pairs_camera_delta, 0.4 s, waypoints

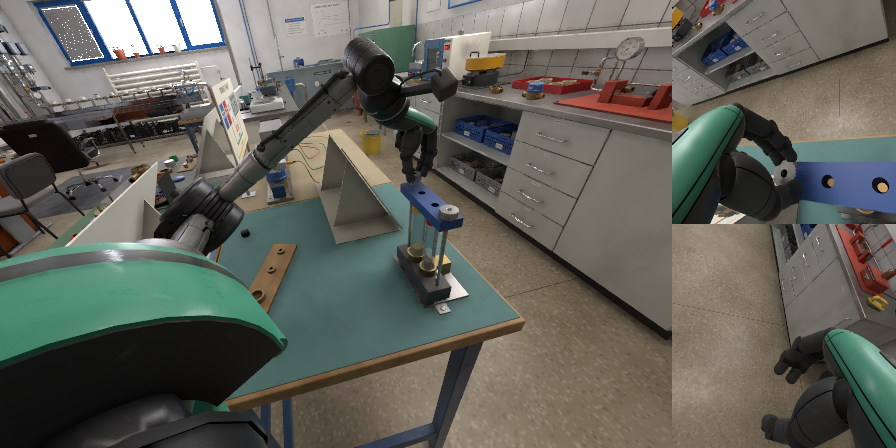R 549 48 11, 11 82 56, 32 -56 76, 41, tips 15 19 124, 24 75 125, 6 74 125, -10 40 66, -21 39 59. L 156 -100 493, 14 80 58, -73 49 -48, 18, tips 15 -30 124, 23 -61 125, 6 -65 126, -10 -43 56, -22 -42 51. Base. Head 49 29. Camera 448, -12 -82 -57

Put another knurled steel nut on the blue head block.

R: position x=+0 y=+0 z=+0 grip=+1 thumb thumb_x=+0 thumb_y=+0 thumb_z=+0 index index_x=+0 index_y=+1 index_z=+0 middle middle_x=+0 middle_y=+0 middle_z=+0 ring ring_x=+0 ring_y=+0 ring_z=-1 little little_x=+0 little_y=-1 little_z=-1 | L: position x=+1 y=+8 z=+5 grip=-15 thumb thumb_x=+0 thumb_y=-13 thumb_z=-4 index index_x=+0 index_y=+2 index_z=-1 middle middle_x=-1 middle_y=+9 middle_z=-3 ring ring_x=+0 ring_y=+0 ring_z=+0 little little_x=+1 little_y=+1 little_z=+0 | base forward=+0 left=+0 turn_left=+0.0
